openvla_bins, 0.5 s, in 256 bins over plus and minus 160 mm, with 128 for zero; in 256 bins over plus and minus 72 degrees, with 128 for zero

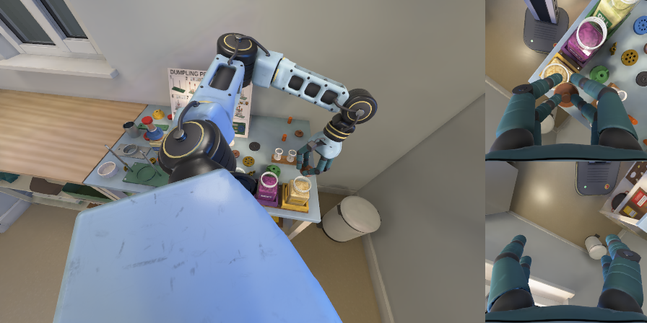R 391 357 10, 0 59 81, -36 -75 55, 112, tips 19 -66 131, 19 66 131, -19 66 131, -19 -66 131. L 209 21 529, -27 68 68, -51 -70 50, 10, tips 19 13 131, 19 -13 131, -19 -14 131, -19 14 131. Base. Head 69 54. Camera 631, 0 -59 -81

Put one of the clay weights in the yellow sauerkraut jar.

128 128 128 128 128 128 255 128 128 128 128 128 128 128 128 128 128 128 128 117 158 122 128 128 128 22 128 128 128 128 128 128 128 128 128 128 127 129 128 128 128 128 128
